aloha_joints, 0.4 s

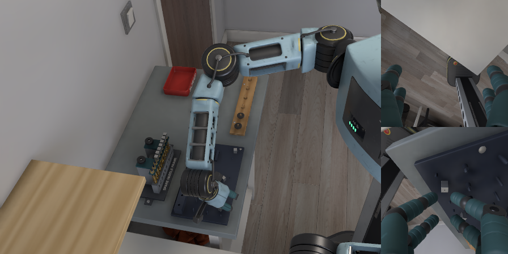R joints 88 26 -118 84 -79 86 -71, 415 -177 41, -36 -26 -90, 60 -80 -1, 16, tips 19 -16 131, 19 16 131, -19 16 131, -19 -16 131. L joints 151 46 -147 109 -55 75 -52, 442 261 285, 0 0 -100, 0 -100 0, 112, tips 19 66 131, 19 -66 131, -19 -66 131, -19 66 131. Torso joints 778. Base. Camera 628 460 1072, -16 -66 -73, -93 35 -11
[2.629, 0.810, -2.563, 1.899, -0.969, 1.311, -0.913, 1.00, 0.019, 0.066, 0.131, 0.019, -0.066, 0.131, -0.019, -0.066, 0.131, -0.019, 0.066, 0.131, 1.542, 0.451, -2.060, 1.473, -1.379, 1.495, -1.239, 0.14, 0.019, -0.016, 0.131, 0.019, 0.016, 0.131, -0.019, 0.016, 0.131, -0.019, -0.016, 0.131, 0.778, 0.000, 0.000, 0.000]

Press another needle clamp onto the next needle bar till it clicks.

[2.629, 0.810, -2.563, 1.899, -0.969, 1.311, -0.913, 1.00, 0.019, 0.066, 0.131, 0.019, -0.066, 0.131, -0.019, -0.066, 0.131, -0.019, 0.066, 0.131, 1.510, 0.433, -2.067, 1.437, -1.393, 1.472, -1.250, 0.14, 0.019, -0.016, 0.131, 0.019, 0.016, 0.130, -0.019, 0.016, 0.130, -0.019, -0.016, 0.131, 0.778, 0.000, 0.000, 0.000]
